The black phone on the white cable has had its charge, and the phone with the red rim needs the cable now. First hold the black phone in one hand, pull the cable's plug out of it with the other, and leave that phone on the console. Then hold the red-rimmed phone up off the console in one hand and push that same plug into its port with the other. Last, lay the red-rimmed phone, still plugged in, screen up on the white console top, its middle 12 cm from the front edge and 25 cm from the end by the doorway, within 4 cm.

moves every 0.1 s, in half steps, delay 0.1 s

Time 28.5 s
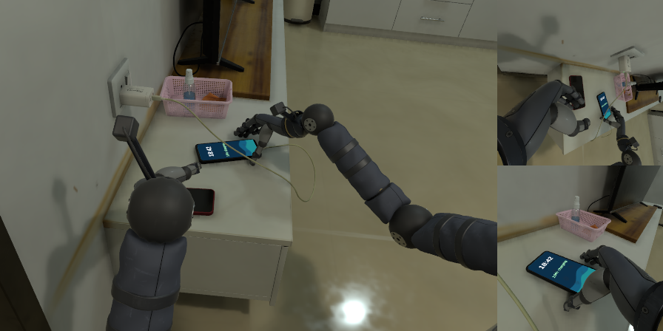C538 R505649459446584492464486592096t515491624i521603625m504603625r488603622l472602604e595648394 L476605376544527586576438481032t515477624i521430625m504429625r488429622l473427610e469644285

R489500502503504482500
R484500500502506476500
R483500498502506471500
R481500499503508466500
R481500499505508465500
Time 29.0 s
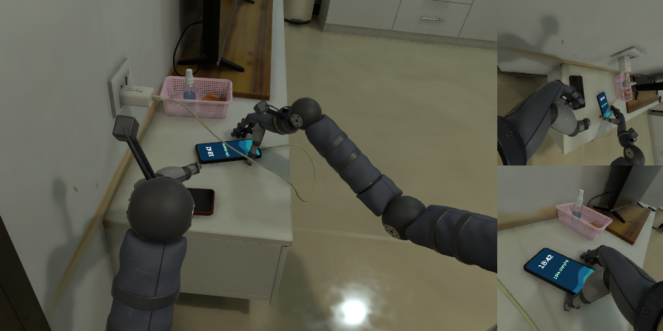C538 R503650459464593496466491594096t515491624i521603625m504603625r488603622l472602604e587640396 L476605376544527586576438481032t515477624i521430625m504429625r488429622l473427610e469644285

R481500499504508467500
R483500498502506468500
R486498499503506473500
R488500500504504479500i500499500r500499500
R493508500502502487500
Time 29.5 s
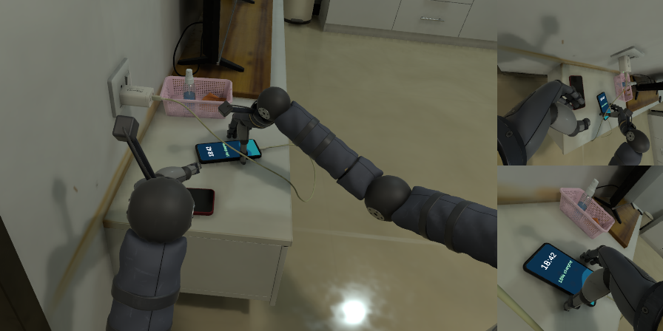C538 R499650459492600500471497596096t515491624i521603625m504603625r488603622l472602603e575629396 L476605376544527586576438481032t515477624i521430625m504429625r488429622l473427610e469644285

R497512499
hold
hold
Rt500505500i500495500m500495500r500496500l500497502
Rt500506500i500494500
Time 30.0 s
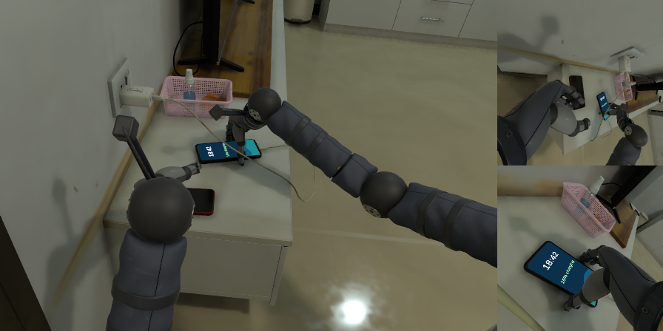C538 R499652459496600501471498596094t515492624i521600625m504602625r488601622l472601604e574628395 L476605376544527586576438481032t515477624i521430625m504429625r488429622l473427610e469644285

Rt500506500i500495500m500494500r500496500l500497502
Rt500507500i500495500m500494500r500496500l500498501
Rt500508500i500495500m500494500r500496500l500497502
Rt500508500i500495500m500494500r500496500l500495502
Rt500508500i501500500m500495500r500495500
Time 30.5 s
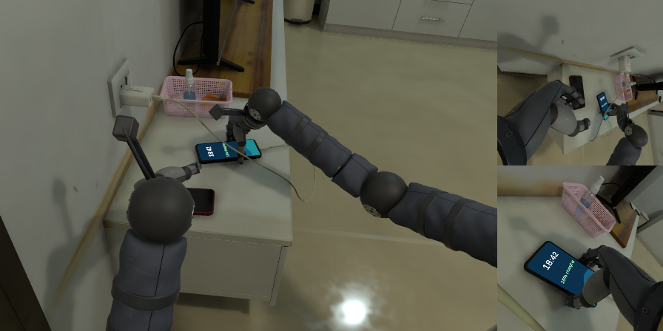C538 R499652459496600501471498596077t515500624i521592625m504592625r488594622l472594607e574628395 L476605376544527586576438481032t515477624i521430625m504429625r488429622l473427610e469644285

Rt500502500m500495500r500495500l500498501
Rt501512501i500494501m500497501r500493500l500495502
Rt502535497i499481500m500491500r500496500
Rt504556488i499471498m500485499r500494500l500496501
Rt505562482i499468496m500483498r500492500
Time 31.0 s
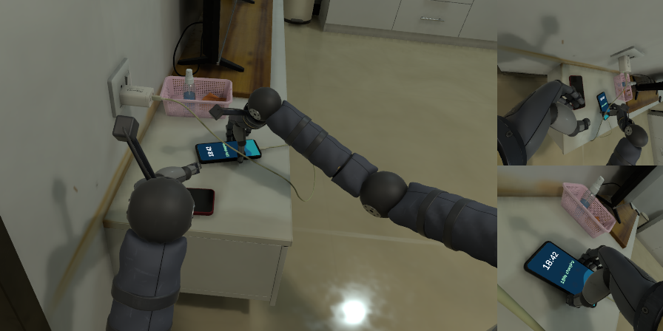C538 R499651459496600501471498596073t515503624i521591626m504591625r488591622l473588609e574628395 L476605376544527586576438481032t515477624i521430625m504429625r488429622l473427610e469644285

Ri499467496m500483498l500499500
Rm500482497
hold
hold
hold
